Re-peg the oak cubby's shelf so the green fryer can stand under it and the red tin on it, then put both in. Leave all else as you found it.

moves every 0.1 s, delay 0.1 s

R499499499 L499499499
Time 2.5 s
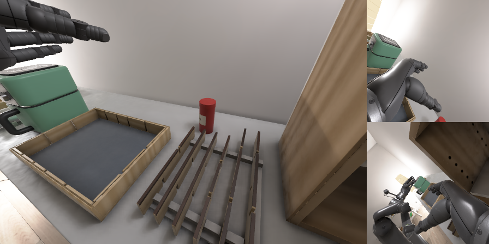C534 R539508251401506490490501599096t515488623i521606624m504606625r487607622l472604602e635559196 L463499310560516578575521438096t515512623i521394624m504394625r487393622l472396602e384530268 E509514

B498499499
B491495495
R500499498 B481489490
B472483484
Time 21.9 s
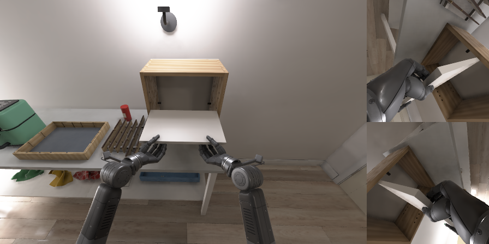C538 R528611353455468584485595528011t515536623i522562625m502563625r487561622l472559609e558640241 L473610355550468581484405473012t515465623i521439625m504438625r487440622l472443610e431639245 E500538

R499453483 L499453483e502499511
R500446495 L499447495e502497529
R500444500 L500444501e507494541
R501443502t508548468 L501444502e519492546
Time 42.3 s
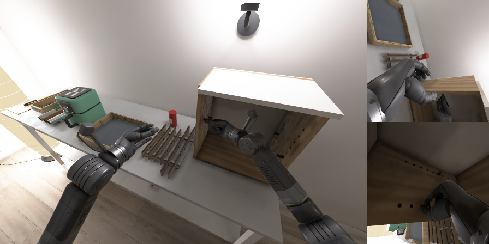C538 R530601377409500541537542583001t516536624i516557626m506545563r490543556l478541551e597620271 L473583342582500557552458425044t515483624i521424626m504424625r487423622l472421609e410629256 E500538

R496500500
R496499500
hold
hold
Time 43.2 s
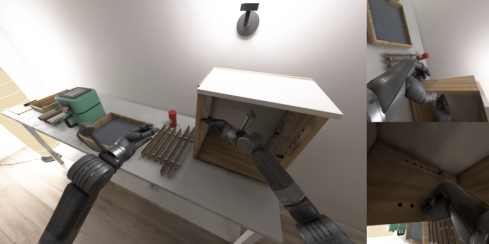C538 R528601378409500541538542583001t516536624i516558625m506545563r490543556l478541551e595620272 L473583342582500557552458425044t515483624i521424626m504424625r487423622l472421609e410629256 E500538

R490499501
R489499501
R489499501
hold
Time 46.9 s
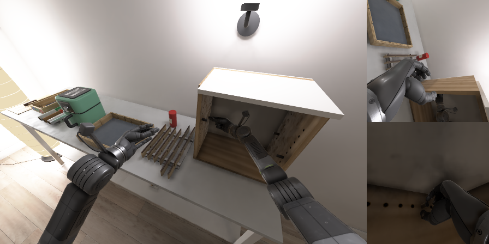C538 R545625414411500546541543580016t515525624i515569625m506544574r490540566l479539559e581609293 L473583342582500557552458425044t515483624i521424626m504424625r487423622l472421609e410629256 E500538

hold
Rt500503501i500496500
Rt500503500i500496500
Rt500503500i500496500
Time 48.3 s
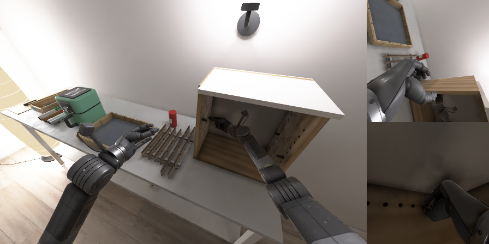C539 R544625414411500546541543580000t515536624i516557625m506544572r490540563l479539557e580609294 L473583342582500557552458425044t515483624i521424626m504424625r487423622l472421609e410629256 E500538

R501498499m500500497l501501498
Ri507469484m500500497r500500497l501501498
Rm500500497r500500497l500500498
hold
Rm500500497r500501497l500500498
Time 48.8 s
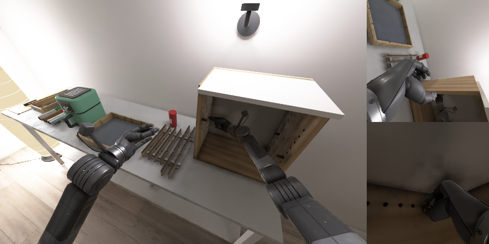C538 R544625414411500546542543580000t515536624i516558625m507544568r490540560l479541554e580609294 L473583342582500557552458425044t515483624i521424626m504424625r487423622l472421609e410629256 E500538

hold
R502498498m500500497l500501498
R505498497
R509499496m500501498r499501499
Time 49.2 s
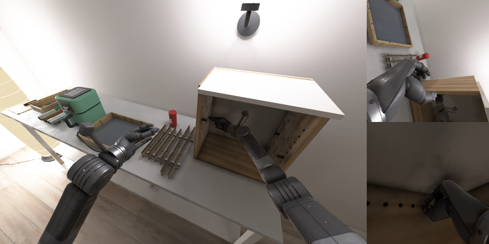C539 R544625414411500546541543580000t515536624i516558625m507544564r491541557l479541552e580609294 L473583342582500557552458425044t515483624i521424626m504424625r487423622l472421609e410629256 E500538

R513499495
R516499494
R519497493r500502499
R517493493
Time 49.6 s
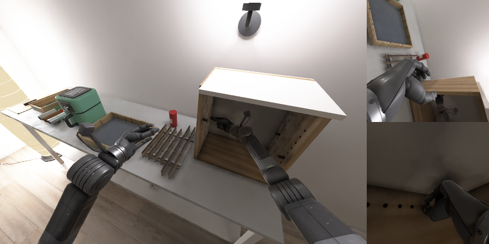C539 R548625413411500546542543580001t515536624i516557625m507545563r490542556l478541551e582609292 L473583342582500557551458425044t515483624i521424626m504424625r487423622l472421609e411629256 E500538

R507481496
R500470499
R496460500
R496459498e518485502
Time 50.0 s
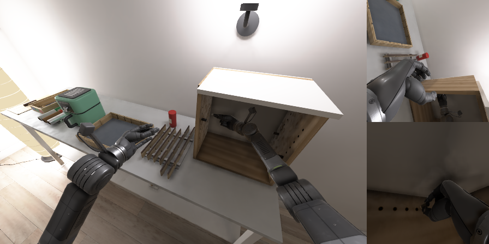C538 R550617412411500546542543580001t515536624i516557625m507545563r490543556l478541551e587608291 L473583342582500557552458425044t515483624i521424626m504424625r487423622l472421609e410629256 E500538

R497460497e517485502
R498465498e512487503
R495477500e504492504
R493486502e499494505
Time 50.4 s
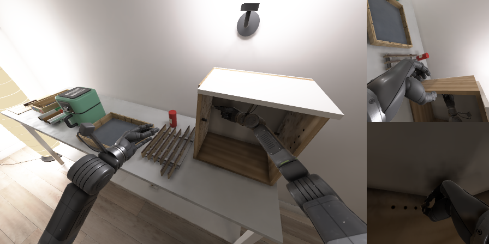C538 R549603412411500546542543580001t515536624i516557625m507545563r490543556l478541551e593603292 L473583342582500557552458425044t515483624i521424626m504424625r487423622l472421609e410629256 E500538

R493495501
hold
R499499499501500500500
hold
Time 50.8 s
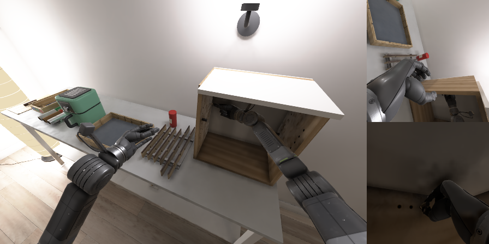C538 R547601412411500546542543580001t515536624i516557625m507545563r490543556l478541551e593601293 L473583342582500557552458425044t515483624i521424626m504424625r487423622l472421609e410629256 E500538

hold
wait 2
R500499499
R499500500
R498500500
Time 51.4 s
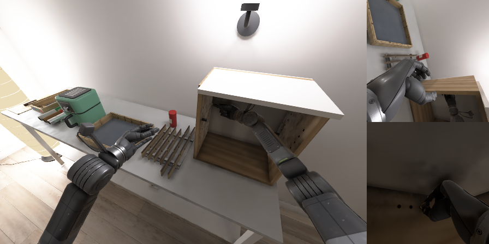C538 R547601413411500546542542581001t515536624i516557625m507545563r490543556l478541551e593601293 L473583342582500557552458425044t515483624i521424626m504424625r487423622l472421609e410629256 E500538

R497500500
R497500500
R497499501
R496498501
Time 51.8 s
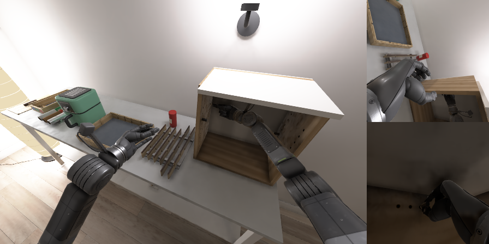C538 R547602413411500546542542580001t515536624i516557625m507545563r490543556l478541551e592602294 L473583342582500557552458425044t515483624i521424626m504424625r487423622l472421609e410629256 E500538

R495497500
R493498500
hold
R494498500
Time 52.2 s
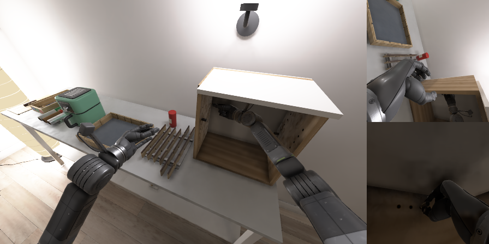C538 R546601414411499546542542580001t515536624i516557625m507545563r490543556l478541551e591601294 L473583342582500557552458425044t515483624i521424626m504424625r487423622l472421609e410629256 E500538

hold
hold
R497498499
R499498497
R501497496
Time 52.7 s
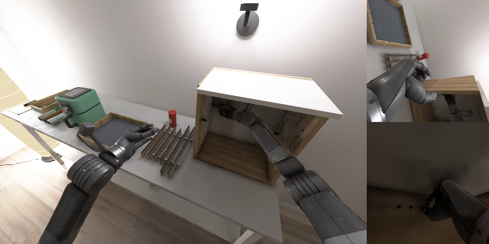C538 R546601414411500546542542580001t515536624i516557625m507545563r490543556l478541551e591601294 L473583342582500557552458425044t515483624i521424626m504424625r487423622l472421609e410629256 E500538

R502497495
R502497496
hold
hold
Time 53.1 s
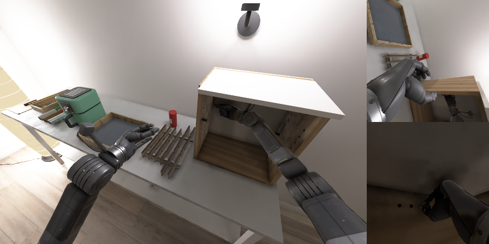C538 R547601412411500546542542580001t515536624i516557625m507545563r490543556l478541551e593602293 L473583342582500557551458425044t515483624i521424626m504424625r487423622l472421609e410629256 E500538

hold
hold
hold
hold
hold
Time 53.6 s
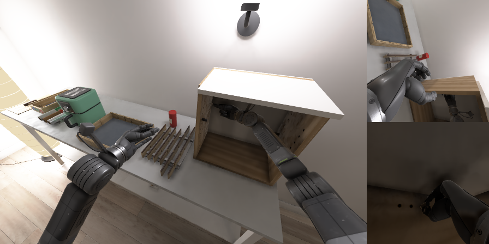C538 R547601412411499546542542581001t515536624i516557625m507545563r490543556l478541551e593602293 L473583342582500557552458425044t515483624i521424626m504424625r487423622l472421609e410629256 E500538

R500498499
R501497500
R500498501
R498499501
R497500500
R497500500
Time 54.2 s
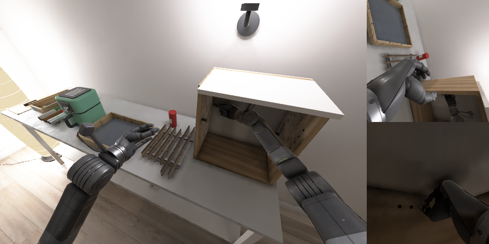C538 R547601413411500546542542580001t515536624i516557625m507545563r490543556l478541551e592601294 L473583342582500557552458425044t515483624i521424626m504424625r487423622l472421609e410629256 E500538

R497499500
R496498500
R496498500
R495499500
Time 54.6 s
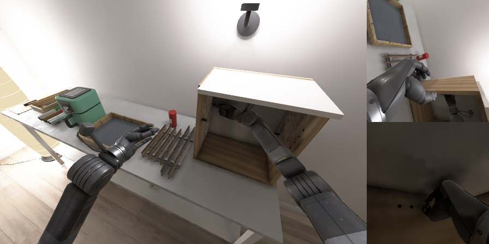C538 R546601413411500546542542580001t515536624i516557625m507545563r490543556l478541551e592601294 L473583342582500557552458425044t515483624i521424626m504424625r487423622l472421609e410629256 E500538

R495498500
hold
hold
hold
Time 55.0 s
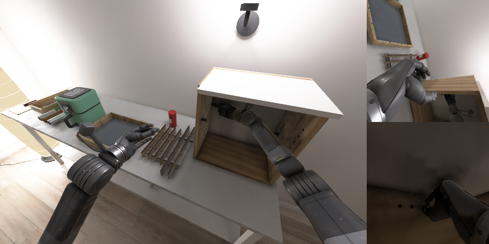C538 R545601414411500546542542580001t515536624i516557625m507545563r490543556l478541551e591601295 L473583342582500557552458425044t515483624i521424626m504424625r487423622l472421609e410629256 E500538

R494499499
R492499500
R490499500
R489498501
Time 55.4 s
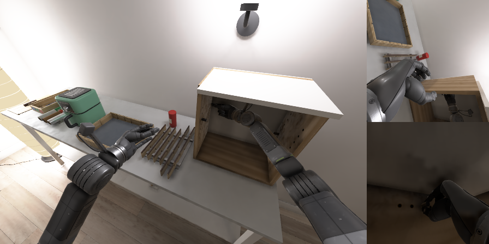C538 R545601414411500546542542580000t515536623i516558625m507545563r490543556l478541551e590601295 L473583342582500557552458425044t515483624i521424626m504424625r487423622l472421609e410629256 E500538

R489498501
R488498501t505528487
R488498501
hold
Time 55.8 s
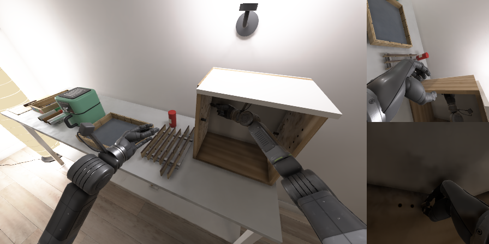C538 R544601414412499547542542580000t515536623i516558625m507545563r490543556l478541551e589601295 L473583342582500557552458425044t515483624i521424626m504424625r487423622l472421609e409629256 E500538

hold
R487498501t505531485i508465480
R486498501t505532484i508464479
R484497502
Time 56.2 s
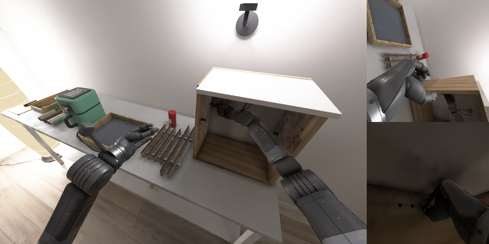C538 R543601414412500547542542580000t515536623i516557625m507545563r490543556l478541551e589601295 L473583342582500557552458425044t515483624i521424626m504424625r487423622l472421609e409629256 E500538

R483497502
R483498503t505533483i508465480
R483498502
hold
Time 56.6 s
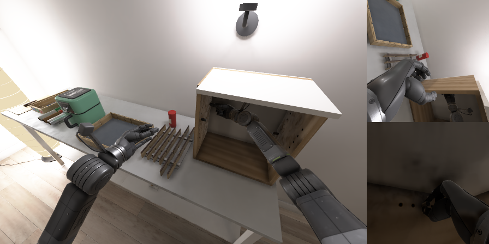C538 R542601415412500547543542580000t515536623i516557625m507545563r490543556l478541551e588601296 L473583342582500557552458425044t515483624i521424626m504424625r487423622l472421609e409629256 E500538

hold
hold
R492498500t502518493i503481492
R499498498t501500500i500499500
R500498498t500499500i500501500
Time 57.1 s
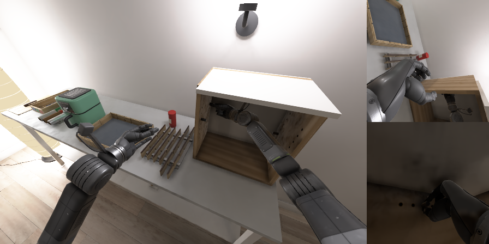C538 R542601415412500547542542580001t515536623i516558626m507545563r490543556l478541551e588601296 L472583342582500557552458425044t515483624i521424626m504424625r487423622l472421609e409629256 E500538

R500498498t500498500i500501500
R507498495t500498500i500501500
R515498491t500497500i500501499
R520497484t500492501i499507499m500498503r500498504l500500502
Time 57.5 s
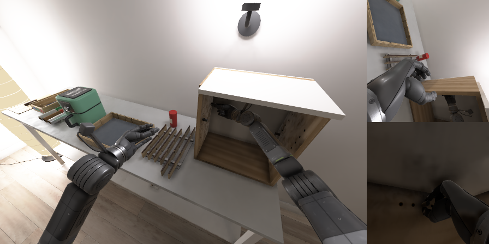C539 R545601413411500546542542580005t515534623i515562626m507545563r490543556l478541551e591602294 L473583342582500557552458425044t515483624i521424626m504424625r487423622l472421609e410629256 E500538

R518497477i499509499m500499503l500499503
R505498467t500494501m500499508r500498507l501498506
R491498457i500502500m500501505e525512470
R480498451m500500503r500500503l500500503
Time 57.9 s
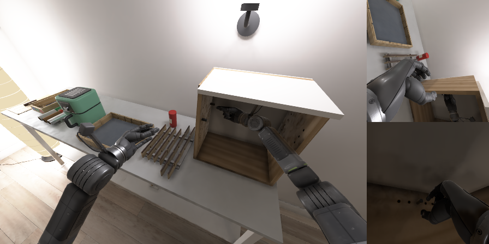C538 R550601403411500546542542580016t515526624i514570625m507544568r490541561l479540556e598604287 L473583342582500557552458425044t515483624i521424626m504424625r487423622l472421609e410629256 E500538

R478499449i500498500m499500502r500500502l500500502
R479499450r500500502l500500502
R480499451m500500502r500500502
R480498451m500500502r500500502
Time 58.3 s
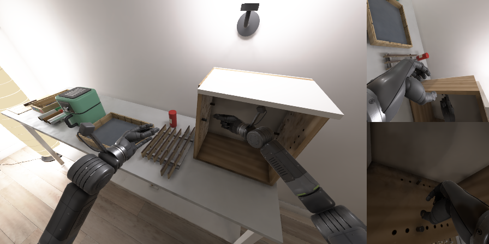C538 R542600384411500546542542580016t515525624i515569625m506544571r490541565l479539559e604612274 L473583342582500557551458425044t515483624i521424626m504424625r487423622l472421609e410629256 E500538

R479498450m500500502
R480494450500500500500m500500502e498517470
R483490451500501500500m500500502e497515473
R487480453500503500500e494514477
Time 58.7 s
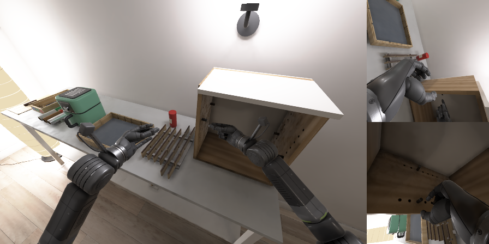C538 R534599364412500547542542580016t515525624i515569625m506543573r490541566l479539559e603620262 L473583342582500557551458425044t515483624i521424626m504424625r487423622l472421609e410630256 E500538

R491473457500505500500e492512484
R494468462500506500500e492508493
R496469467500506500500e492505499
R497475475500505500500e493503504
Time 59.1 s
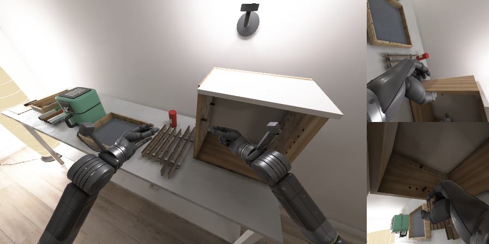C538 R531589348415500553548542577016t515525624i515569625m506543574r490541566l479539559e601624255 L473583342582500557552458425044t515483624i521424626m504424625r487423622l472421609e410629257 E500538

R498481483500504500500
R499490491
hold
hold
